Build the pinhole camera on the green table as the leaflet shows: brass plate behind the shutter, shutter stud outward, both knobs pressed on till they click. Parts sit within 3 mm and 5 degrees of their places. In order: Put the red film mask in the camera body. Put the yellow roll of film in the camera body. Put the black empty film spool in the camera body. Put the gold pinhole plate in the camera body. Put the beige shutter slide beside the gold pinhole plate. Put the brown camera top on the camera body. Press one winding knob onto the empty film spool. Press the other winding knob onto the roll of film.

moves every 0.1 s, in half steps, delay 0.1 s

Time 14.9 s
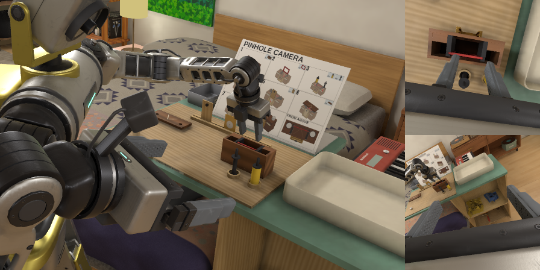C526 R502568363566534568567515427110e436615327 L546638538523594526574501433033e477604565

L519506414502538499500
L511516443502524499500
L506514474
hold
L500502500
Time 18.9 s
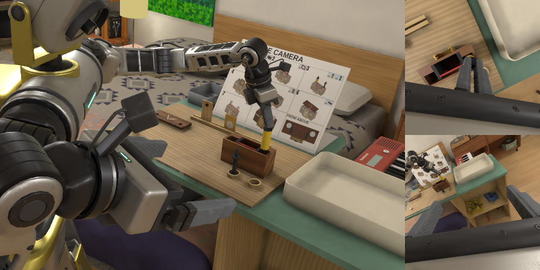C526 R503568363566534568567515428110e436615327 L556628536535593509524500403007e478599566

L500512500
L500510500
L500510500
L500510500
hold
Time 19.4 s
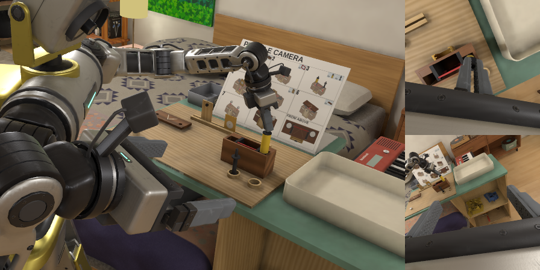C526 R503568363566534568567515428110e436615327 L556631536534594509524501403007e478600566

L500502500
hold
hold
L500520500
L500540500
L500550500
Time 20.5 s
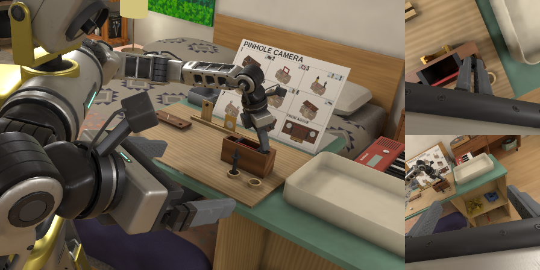C526 R503568363566534568567515428110e436615327 L556646536534594509524501403007e475605566

hold
L500500500498500501512
hold
hold
hold
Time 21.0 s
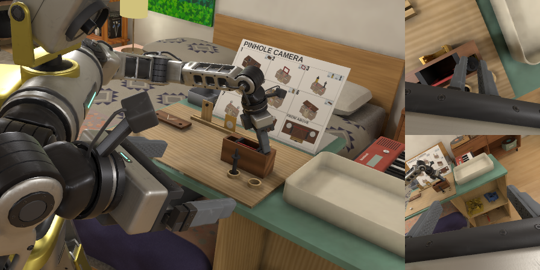C526 R503568363566534568567515428110e436615327 L556647536534594508524500403019e475605566

L500496500
L500476500
L497456499500500500506
L478454494
L456464488500500500511
L431480481
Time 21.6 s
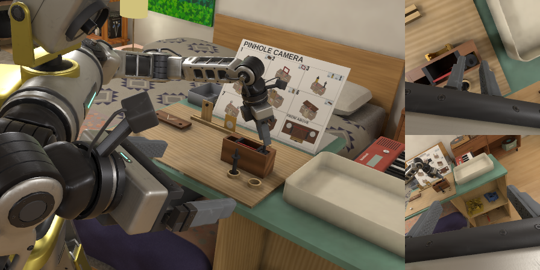C526 R503568363566534568567515428110e436615327 L554639535534594508524500403025e475603567

L417496476499502503500e456484529
L429510479
L453520487499500503500
L480516493
L495506498499500503500
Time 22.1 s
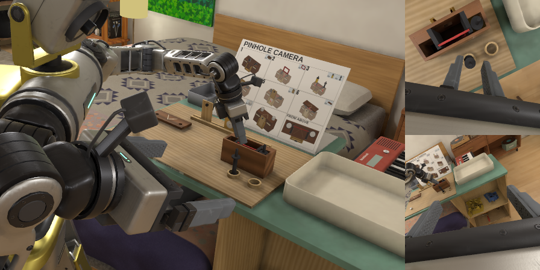C526 R502568363565534568567515428110e436615327 L537639530533594508523500403032e465600573

hold
hold
L500526500500500500492
L500548500500500500488
L498544501
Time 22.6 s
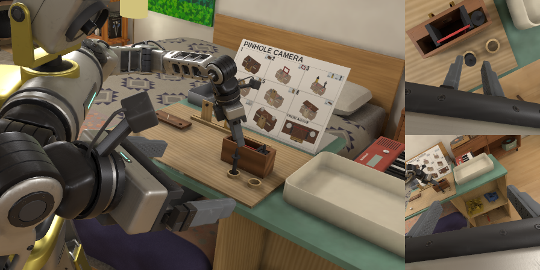C526 R502568363566534568567515428110e436615327 L536642530532594508523500403024e465601573

L498528501
L500514500
hold
hold
L500500500500500500480
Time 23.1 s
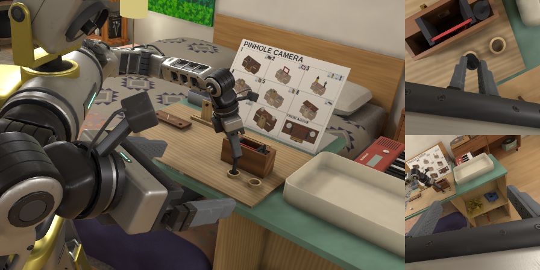C526 R503568363566534568567515428110e436615327 L536649530532594508523500403020e464603573

hold
hold
hold
hold
hold
L500472500
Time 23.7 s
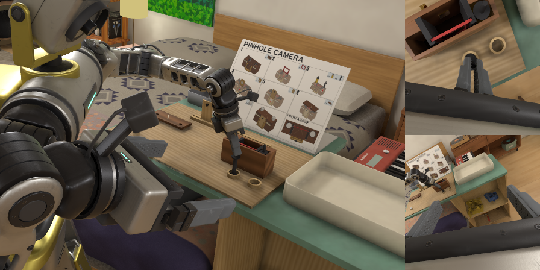C526 R503568363566534568567515428110e436615327 L536649530532594508523500403007e464603573

L501444502
L499426507500496500500
L499420518500490500500
L497416540500484500500
L497422562500482500500
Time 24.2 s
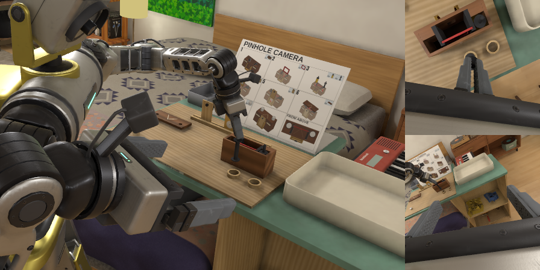C526 R503568363566534568567515428110e436615327 L536634532532594509527500404007e465599573

L496446580500482500500
L496478584501482502500
L495510562500488500500
L497532536500492500500
L500532515
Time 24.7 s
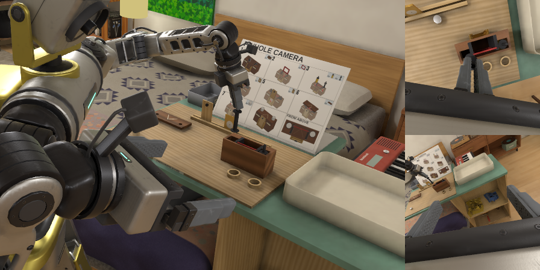C526 R503568363565534568567515428110e436615327 L535623550530594513541499409007e458593577

L502520504
L500510500
hold
hold
hold
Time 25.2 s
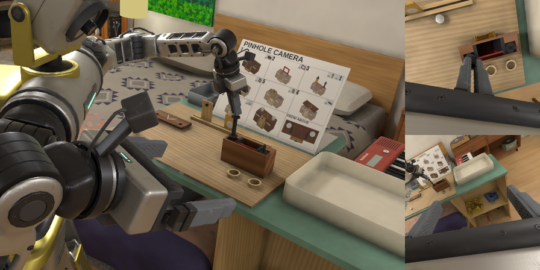C526 R503568363566534568567515428110e436615327 L534628552530594514543500410007e456593577

L499502498
L499506498
L500510500
L500512500
L500512500
L498510501
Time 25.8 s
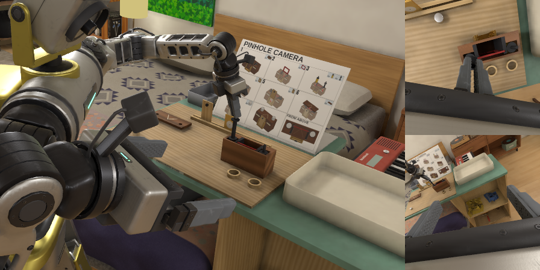C526 R503568363566534568567515428110e436615327 L534630552530594514543500410007e456594577

L498508501
L500504500
hold
hold
L500520500
L500540500
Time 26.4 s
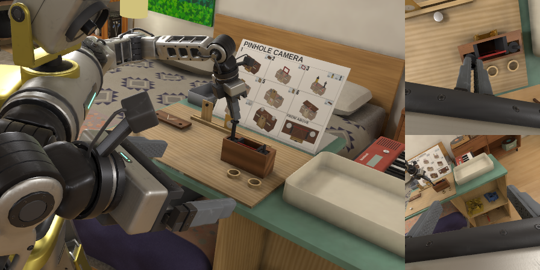C526 R503568363566534568567515428110e436615327 L534632552530594514543500410007e455594577

L500548500
L500548500
L500544500
L500538500
L500522500
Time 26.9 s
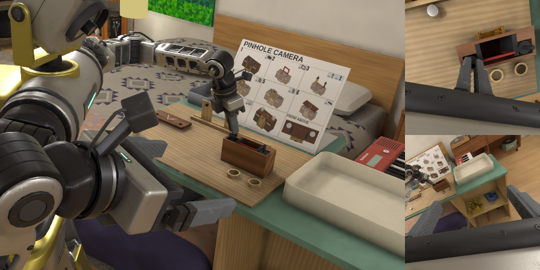C526 R503568363566534568567515428110e436615327 L534644552530594514543500410007e454596577

hold
hold
L500500500500500500512
hold
hold
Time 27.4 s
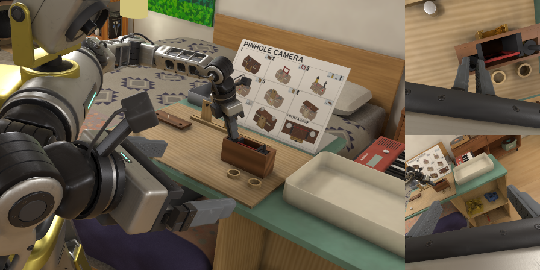C526 R503568363566534568567515428110e436615327 L534647552530594514543500410019e454597577

hold
L500496500
L500476500
L500458504500500500509
L501462523500496500500
L502476547500490500517
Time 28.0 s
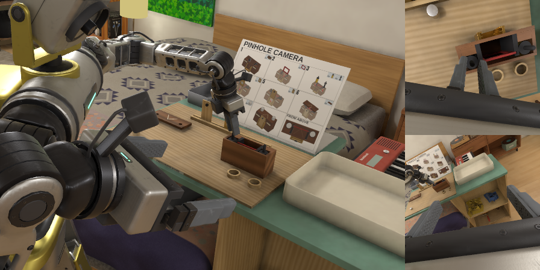C526 R503568363566534568567515428110e436615327 L534642553530594514543500410028e454596578

L504488578500480500500
L504496604500470500517
L504504615500466500500
L504510615502464499500
L505516612504464498500e502498499
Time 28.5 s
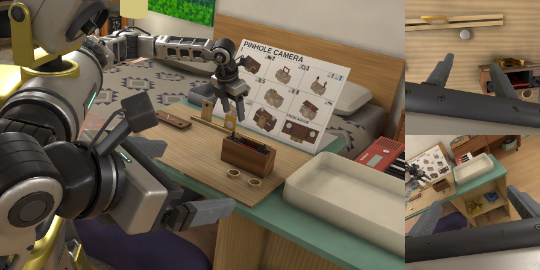C526 R502568363566534568567515428110e436615327 L535639575526595520561500421062e450593579

L504520604504466498500e512502497
L503522581503476497500e510504498
L502524553502488499503
L502514525502496499500
hold
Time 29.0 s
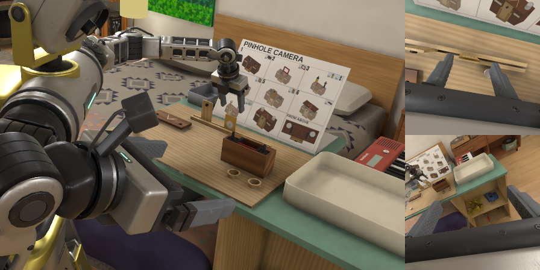C526 R503568363565534568567515428110e436615327 L536644599521594527579500438063e452594578

hold
hold
hold
hold
L500522500500500500493
L501540497500500500491
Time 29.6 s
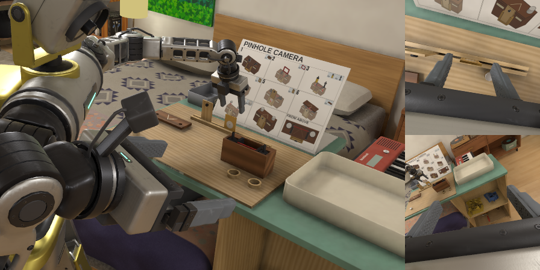C526 R503568363566534568567515428110e436615327 L536645600521594528579500439065e452594578

L499538498
L500524500
L500512500
hold
hold
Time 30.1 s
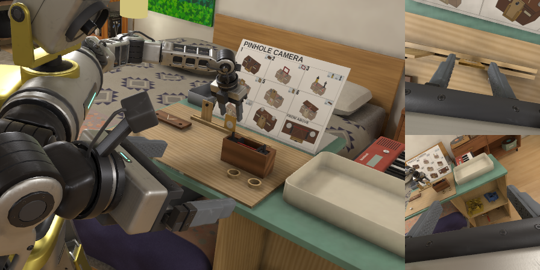C526 R503568363566534568567515428110e436615327 L536652600521594528579500439056e453596578

L500500500500500500460
L500500500500500500460
L500500500500500500460
L500500500500500500490
L500500500500500500490
L500500500500500500490
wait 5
L500472500
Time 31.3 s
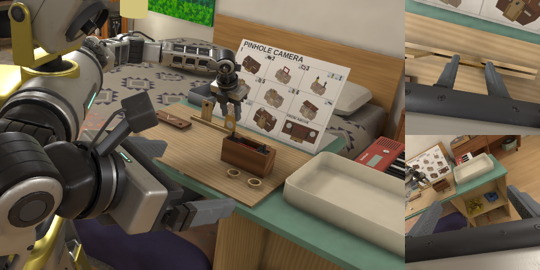C526 R503568363566534568567515428110e436615327 L536652600521594528579500439043e453596578

L500446496
L508444477
L515456453
L524460426
L531460403
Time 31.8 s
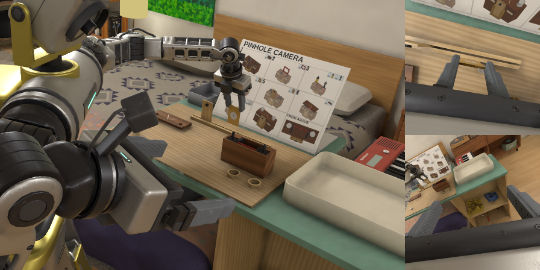C526 R503568363566534568567515427110e436615327 L538641593522594528579500439043e454594578

L535462395
L536466392
L535472391
L534478393500498500500
L528490415
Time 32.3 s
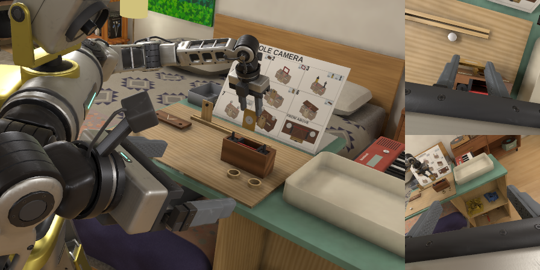C526 R503568363566534568567515427110e436615327 L548631564521594528579500439043e468598572

L519504440
L509512470
L503514490
hold
hold
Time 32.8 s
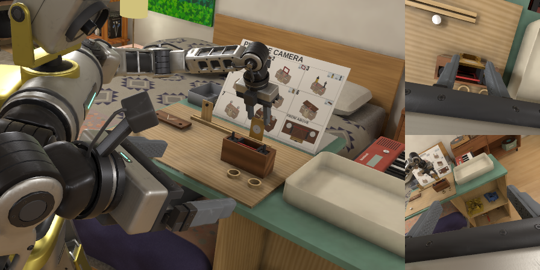C526 R503568363566534568567515428110e436615327 L551633553521594528580500439043e477600566

L500500500
hold
L500502500
L500506500
L500510500
L499510498
L499510498
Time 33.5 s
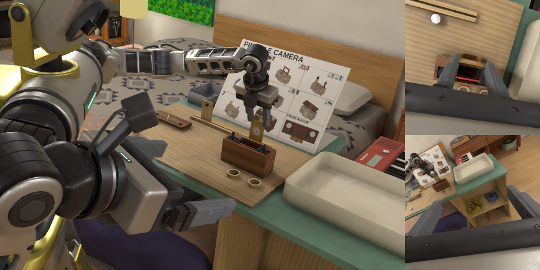C526 R503568363566534568567515428110e436615327 L551634553521594528579500439043e476601567

L499512498498500501500
L500512500
L500510500
L499510498
L499512498
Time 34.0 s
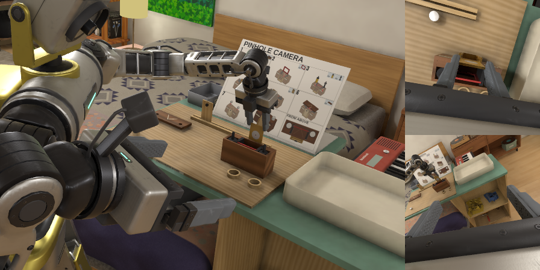C526 R503568363566534568567515428110e436615327 L551637552521594527580500439043e476602567

L500512500
L500512500
L500510500
hold
hold
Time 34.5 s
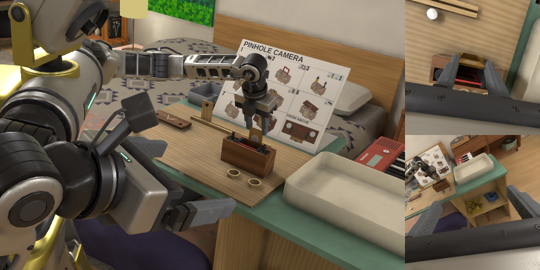C526 R503568363566534568567515428110e436615327 L551640552521594527579500439043e475603567

hold
L500514500
L500530500
L500536500
L500530500
L500516500
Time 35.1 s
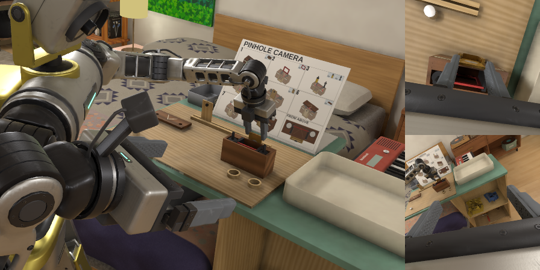C526 R503568363566534568567515428110e436615327 L551645552521594527580500439043e475604567

hold
hold
L500500500500502500512
hold
L500500500500500500500
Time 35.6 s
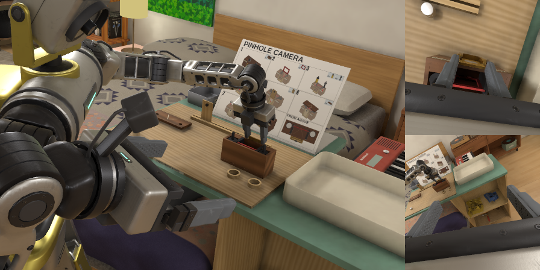C526 R503568363566534568567515428110e436615327 L551648552521594527579500439045e474605567

hold
L500496500
L500476500
L497458503500498500495
L486460525498492501500
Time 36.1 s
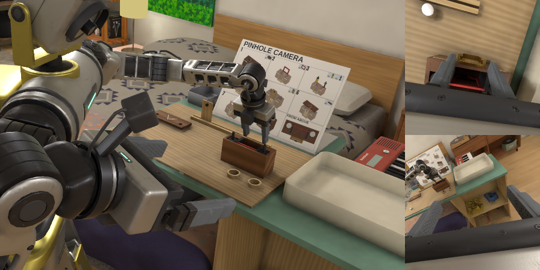C526 R503568363566534568567515428110e436615327 L551645552521594527579500439055e474604567

L474472547496482502494
L465482566493462503500
L459490575491446504494
L458494578491438504500
L456494577493436503493
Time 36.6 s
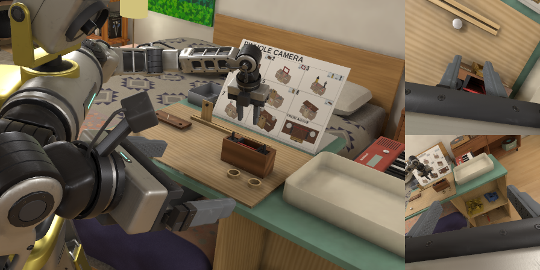C526 R503568363566534568567515428110e436615327 L544638566512596527593499462038e469600571

L456496577497436503500
L456498577500438504494
L456498578502438506500
L458498578504438505500
L458500576507438506500
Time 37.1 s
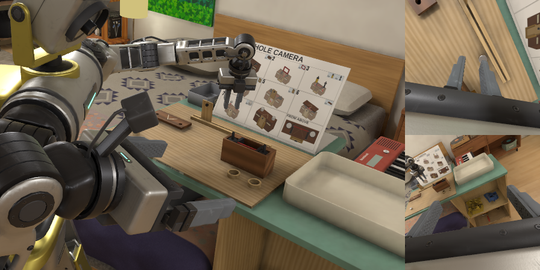C526 R503568363566534568567515428110e436615327 L532637587493596526598502521025e465598573

L458500576509438505500
L458502576511438506500
L458506576513442505500
L464512565510460504500
L473516550507480501500
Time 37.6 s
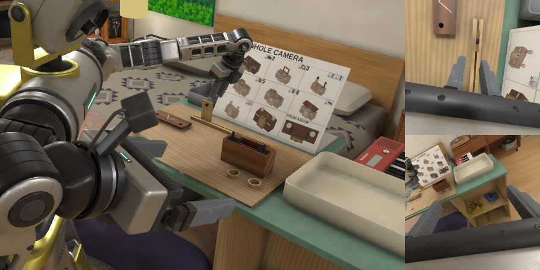C526 R503568363566534568567515428110e436615327 L520638608473594523569502572025e467597573

L486510529504492500500
hold
hold
hold
L501522497500500500493
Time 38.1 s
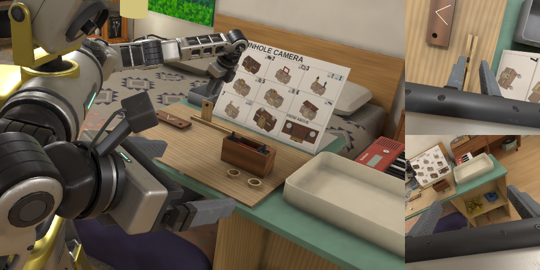C526 R503568363566534568567515428110e436615327 L516640615470593523562500579025e467596573

L500540496500500500491
L501538497
L500522500
L500510500
hold
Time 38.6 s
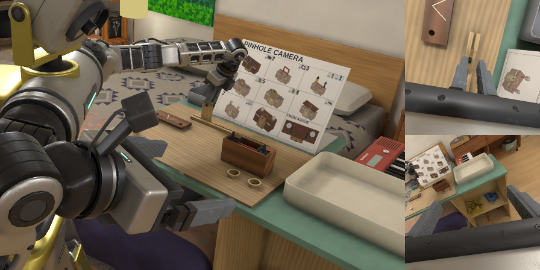C526 R503568363566534568567515428110e436615327 L516647614470593523562500579016e467599572

hold
L500500500500500500484
hold
hold
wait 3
L500472500
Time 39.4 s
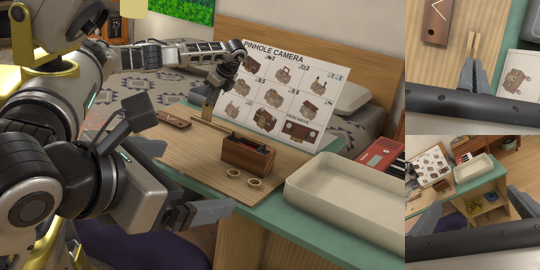C526 R503568363566534568567515428110e436615327 L516647614470593523562500579003e467599572

L501448497500502500500
L508450482494512500500
L519466466488524503500
L525478460484538502500
L523484460478550500500
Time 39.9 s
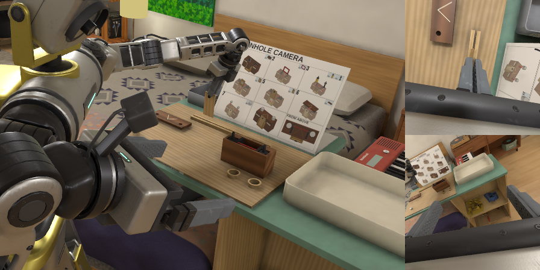C526 R502568363566534568567515427110e436615327 L518638611472593522569504573003e467596573

L520488464476554499500
L520490464478556498500
L520490464480558498500
L521490466480558498500
L521490466481556497500
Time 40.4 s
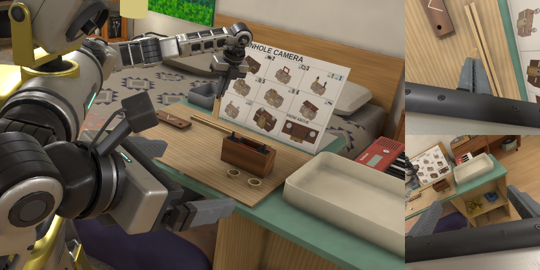C526 R503568363565534568567515428110e436615327 L524634600482597515595513527003e466595573

L522492465482556494500
L521492466484558493500
L518492465486558493500
L520492464485558491500
L522492465487558490500
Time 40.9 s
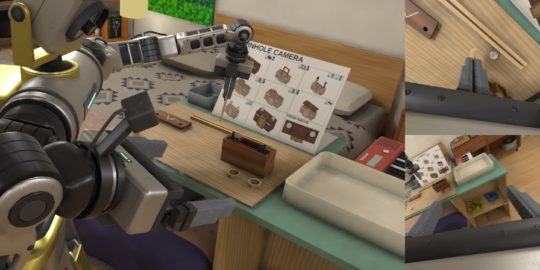C526 R503568363566534568567515428110e436615327 L530632591493600506596509472003e465595574

L521492466489560489500
L520492464491560489500
L520492464493558488500
L520492464493558488500
L521492466494558485500
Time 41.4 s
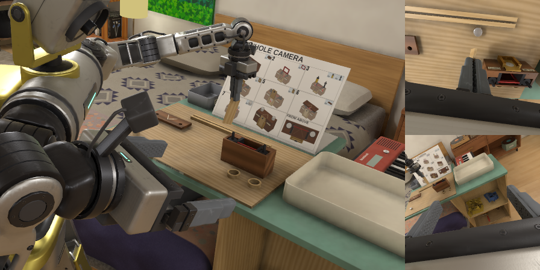C526 R503568363566534568567515428110e436615327 L535630581504600498566496425003e464595574

L522492465496558484500
L522492463498558484500
L520492464499558483500
L520492464499558481500
L521492466501558480500
